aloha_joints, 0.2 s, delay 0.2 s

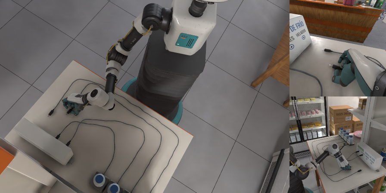R joints 8 25 96 -21 -98 124, 419 -511 7, 44 -25 -87, -50 -87 0, 14, tips 17 27 107, 17 67 108, 7 44 74, -10 40 66, -21 39 60. Torso joints 390. Base. Camera 868 -268 1399, -40 9 -91, -14 98 16
[0.139, 0.435, 1.675, -0.374, -1.707, 2.168, 0.14, 0.017, 0.027, 0.107, 0.017, 0.067, 0.108, 0.007, 0.044, 0.074, -0.010, 0.040, 0.066, -0.021, 0.039, 0.060, 0.390, 0.000, 0.000, 0.000]

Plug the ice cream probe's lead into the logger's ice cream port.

[0.132, 0.424, 1.652, -0.383, -1.680, 2.181, 0.15, 0.017, 0.027, 0.106, 0.018, 0.067, 0.107, 0.007, 0.044, 0.074, -0.010, 0.040, 0.066, -0.021, 0.039, 0.060, 0.390, 0.000, 0.000, 0.000]
